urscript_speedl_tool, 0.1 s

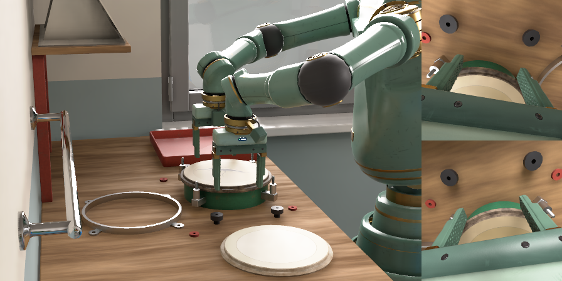R 14 511 1685, 0 100 1, 98 -1 21, 84. L 63 511 1449, -1 100 0, -98 -1 -21, 85. Base. Camera 583, 0 28 96, 100 0 0

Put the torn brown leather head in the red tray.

speedl(in_tool([-0.010, -0.002, 0.041, 0.00, 0.00, 0.00]), a=5) # right
rq_move(61) # right
speedl(in_tool([-0.003, -0.002, 0.046, 0.00, 0.00, 0.00]), a=5) # left
rq_move(57) # left
set_base([0.000, 0.000, 0.00])
